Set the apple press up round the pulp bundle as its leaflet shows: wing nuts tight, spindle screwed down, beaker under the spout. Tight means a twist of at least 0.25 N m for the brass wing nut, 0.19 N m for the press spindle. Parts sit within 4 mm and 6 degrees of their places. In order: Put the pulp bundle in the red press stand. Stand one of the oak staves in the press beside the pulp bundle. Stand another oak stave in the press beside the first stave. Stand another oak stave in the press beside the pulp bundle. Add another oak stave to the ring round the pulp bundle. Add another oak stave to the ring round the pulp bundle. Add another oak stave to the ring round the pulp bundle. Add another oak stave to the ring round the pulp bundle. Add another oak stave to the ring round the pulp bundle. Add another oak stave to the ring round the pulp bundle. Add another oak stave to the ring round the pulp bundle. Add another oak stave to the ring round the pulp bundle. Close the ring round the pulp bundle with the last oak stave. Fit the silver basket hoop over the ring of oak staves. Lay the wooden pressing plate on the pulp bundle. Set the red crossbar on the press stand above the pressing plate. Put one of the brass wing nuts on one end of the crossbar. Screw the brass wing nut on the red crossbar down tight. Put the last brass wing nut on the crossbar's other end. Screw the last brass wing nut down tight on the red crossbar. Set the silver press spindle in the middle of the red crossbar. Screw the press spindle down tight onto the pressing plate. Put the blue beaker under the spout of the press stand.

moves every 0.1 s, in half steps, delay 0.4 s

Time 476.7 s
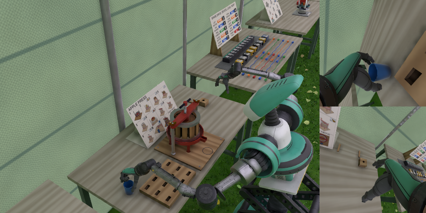C534 R601772697499600500451500587096t515488623i524606624m506606625r490540566l478539559e695743660 L445815525465589471564500423074t515498625i524409625m506408625r490460566l479461560e543773469

Lt500496500i500505500m500505500
Lt500496500i500505500m500505500
Lt500496500i500505500m500505500
Lt500501500i500500501m500505500
Li500499500m500505500
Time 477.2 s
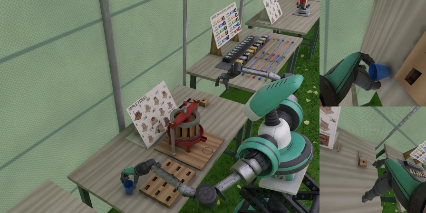C534 R601772697499600500451500587096t515488623i524606624m506606625r490540566l478539559e695743660 L445815525465589471564500423058t515491625i524420625m506418625r490460566l479461560e543773469

Lm500505500
Lt500498500i500502500m501500500
Lt500491499i499505499m500501499r500500499l500499499
Lt501484498i499508499m500504498r500500497l500500497
Lt501482498i499508499m500507498l501500497
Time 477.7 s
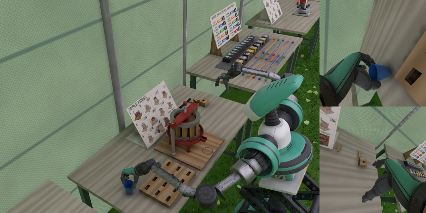C534 R601772697499600500451500587096t515488623i524606624m506606625r490540566l478539559e695743660 L445815525465589471564500423053t515491625i524422626m506425625r490460566l479461560e543773469

Lt501484499r500500497l501500497
Lt501484498i499510498m500509498r500500497l501499497
L500488500
L500466500t501484498r500500497l500500498
L506442504500502500500t501483498i499509499r500500497l500500498
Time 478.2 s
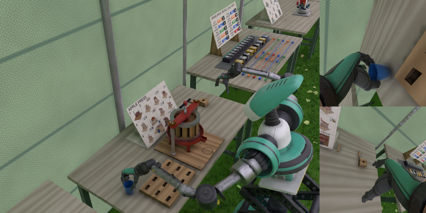C534 R601772697499600500451500587096t515488623i524606624m506606625r490540566l478539559e695743660 L445815525465589471564500423049t515488624i524423625m506425625r490460563l479461558e543773469

L517426509500504500500
L539424519500512500500r500499498l500499498
L564430534500520500500
L589446546500526500500
L602466553500530498500r499499499l500499499e519470461
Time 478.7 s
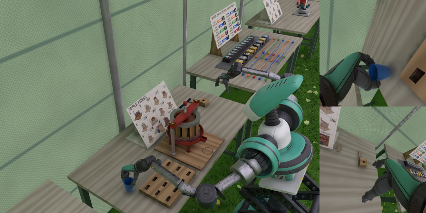C534 R601772697500600500451500587096t515488623i524606624m506606625r490540566l478539559e695743660 L446808526465589471564500423049t515489624i524424625m506426625r491460559l479460553e542772468

L606478557500532498500
L606484557500532498500
L606486559502532498500r500499499
L608486559502532498500
L608486557500532498500
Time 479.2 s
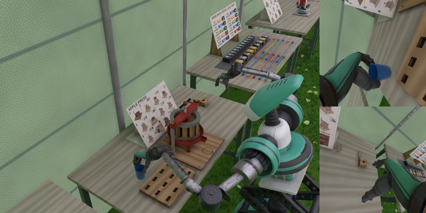C534 R601772697500600500451500587096t515488623i524606624m506606625r490540566l478539559e695743660 L465794536459589478547500412049t515489624i524424625m506426625r490459557l479459552e545765461

L608486557500532498500
L606486557500532498500
L606486559500532498500
L606484559500532498500
L606484557502532498500
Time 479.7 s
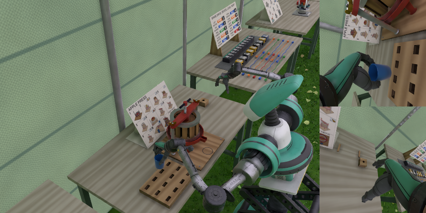C534 R601772697500600500451500587096t515488623i524606624m506606625r490540566l478539559e695743660 L488791549455589489524500403049t515489624i524424625m506426625r490458556l478459551e549761456

L604484557502532498500
L604484557500532498500e475520542
L604484557500532500500
L604484557500532500500
L606486557500532500500
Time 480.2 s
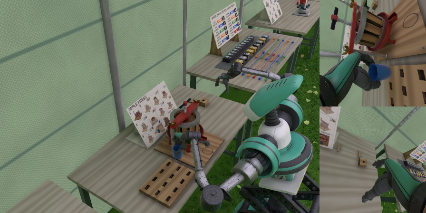C534 R601772697500600500451500587096t515488623i524606624m506606625r490540566l478539559e695743660 L517787566454589503495500400049t515489624i524424625m506426625r490458556l478459551e546764459

L604484557500532498500
L604490555500532498500
L604498555500532498500
L598520553502530500500
L583548546502526500500
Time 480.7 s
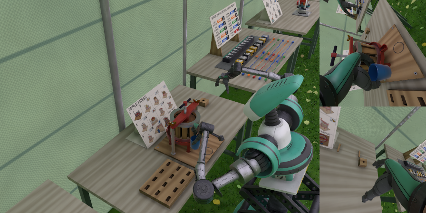C534 R601772697500600500451500587096t515488623i524606624m506606625r490540566l478539559e695743660 L541783579456589514470500405049t515489624i524424625m506426625r490458556l478459551e540770473

L560578534500518500500
L533598518500510500500
L512598505
L504582498502502498500
L500554498
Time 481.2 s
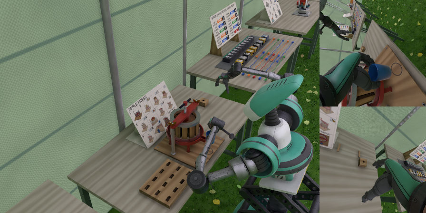C534 R601772697500600500451500587096t515488623i524606624m506606625r490540566l478539559e695743660 L567788594462589525445500417049t515489624i524424625m506426625r490458556l478459551e536777493

hold
L500506500
hold
hold
L496508504
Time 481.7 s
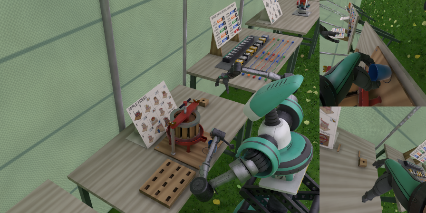C534 R601772697499600500451500587096t515488623i524606624m506606625r490540566l478539559e695743660 L570808595463589526442500418049t515489624i524424625m506426625r490458556l478459551e540786490

L495518508
L495522508
L498516504
L500512500
L500510500
L500506500
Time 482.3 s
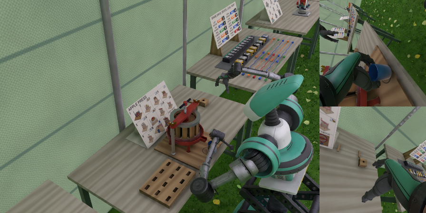C534 R601772697499600500451500587096t515488623i524606624m506606625r490540566l478539559e695743660 L569810596463589526442500418049t515489624i524424625m506426625r490458556l478459551e541787490

hold
hold
L498498500
L496496502
L489494509
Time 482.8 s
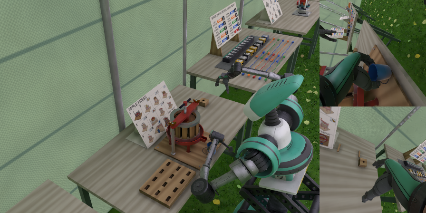C534 R601772697499600500451500587096t515488623i524606624m506606625r490540566l478539559e695743660 L569813597463589527442500418049t515489624i523424625m506426625r490458556l478459551e542788489

L483496513
L481496513e493490509
L481498511
L487500509
L492502505t500483498i500509499r500499499
L498504502
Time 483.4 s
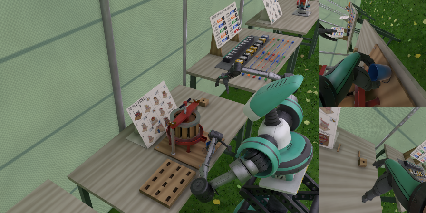C534 R601772697499600500451500587096t515488623i524606624m506606625r490540566l478539559e695743660 L567812598463589526442500418049t515489624i523424625m506426625r490458556l478459551e541788490

L500504500
hold
hold
Lt501491499i500504499m500504499
Lt501500500i500500501m500501500
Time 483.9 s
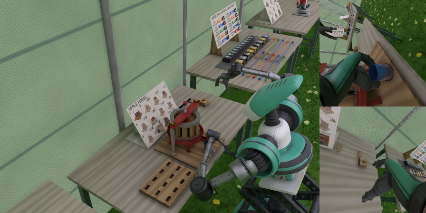C534 R601772697499600500451500587096t515488623i524606624m506606625r490540566l478539559e695743660 L564812600463589526442500418049t514489624i524424625m506426625r490457556l478459551e540787491

L500500498t500501500i500499500m500499500
Lt500501500i500498500m500498500
L500498500t500501500i500498499m500497500
Lt500502500i500497500m500497500
Lt500507500i500490500m500489500r500502504l500500502
L500494500t501511500i499486500m500484500l500501503
L502472500t501508500r500502507l501502506
L500446498t501503500
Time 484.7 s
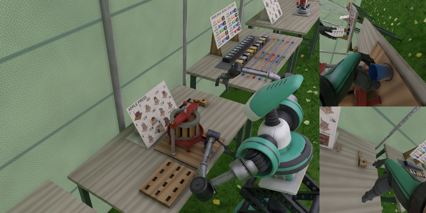C534 R601772697499600500451500587096t515488623i524606624m506606625r490540566l478539559e695743660 L564813600463589526442500418053t514491624i524422625m506424625r490457556l478459551e540787491

L493418488500496500500i500498500r500501504l500500503
L484400477500494496500t500499500r500500502l500500502
L471398458497488492500r500500502l500500502
L458406443497484490500r500500502
L447420427495478488500
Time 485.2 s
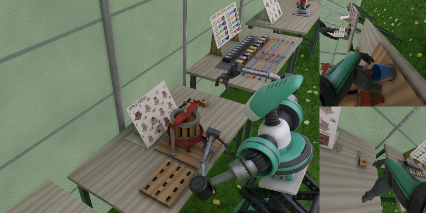C534 R601772697499600500451500587096t515488623i524606624m506606625r490540566l478539559e695743660 L564807600463589526442500418078t515501624i524408625m506407625r490460562l479460557e539785493

L442432420495476486500
L440438416495474484500
L438440416495474484500
L438440416495476484500
L440442420495476486500
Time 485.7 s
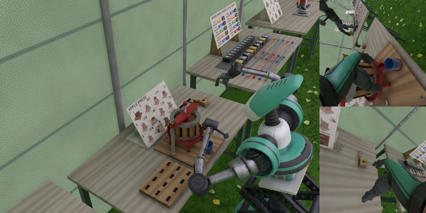C534 R601772697499600500451500587096t515488623i524606624m506606625r490540566l478539559e695743660 L557784589466592522452503412078t515500624i524407625m506407625r490460566l479460559e536775486

L451452431497480488500e528458442
L465466450497484490500e521468458
Re500494498 L480482473
L491492491
L498498498
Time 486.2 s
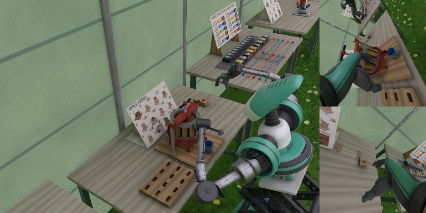C534 R601772697499600500451500587096t515488623i524606624m506606625r490540566l478539559e695743660 L542769568475596513471505404078t515500624i524407625m506407625r490460566l479460559e542764466

hold
hold
hold
hold
hold
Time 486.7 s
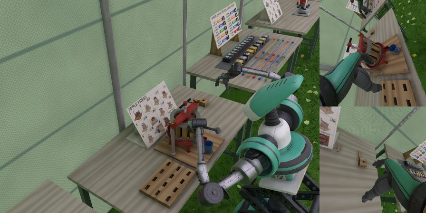C534 R601772697499600500451500587096t515488623i524606624m506606625r490540566l478539559e695742660 L537764561478597510478505403078t515500624i524407625m506407625r490460566l479460559e545759461

hold
hold
hold
hold
hold
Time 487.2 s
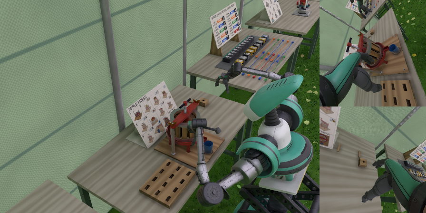C534 R601772697499600500451500587096t515488623i524606624m506606625r490540566l478539559e695742660 L537765561478597510478505402078t515500624i524407625m506407625r490460566l479460559e545759461

hold
hold
hold
hold
hold
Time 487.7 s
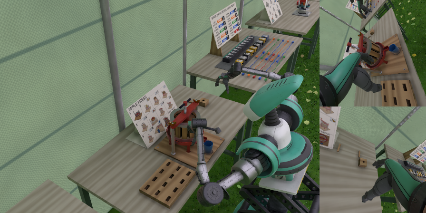C534 R601772697499600500451500587096t515488623i524606624m506606625r490540566l478539559e695742660 L537765561478597510478505402078t515500624i524407625m506407625r490460566l479460559e545759461

done
